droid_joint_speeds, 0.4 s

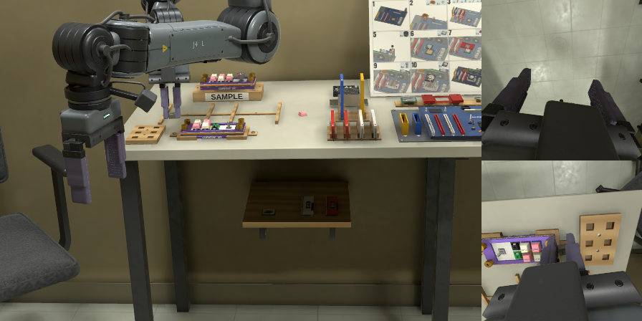R joints 42 17 -79 77 -66 -36 22, 373 -26 67, -5 13 -99, 92 38 0, 16. L joints 0 2 70 101 5 -103 -75, 166 627 169, 0 0 -100, 0 -100 0, 94. Torso joints 584. Base. Camera -470 1595 616, 36 -87 -35, -93 -37 -5

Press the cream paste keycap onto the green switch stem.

[0.18, 0.13, -0.40, 0.25, -0.12, 0.20, -1.28, 0.87, 0.00, 0.00, 0.00, 0.00, 0.00, 0.00, 0.00, 0.00, 0.000, 0.000, 0.000, 0.000]
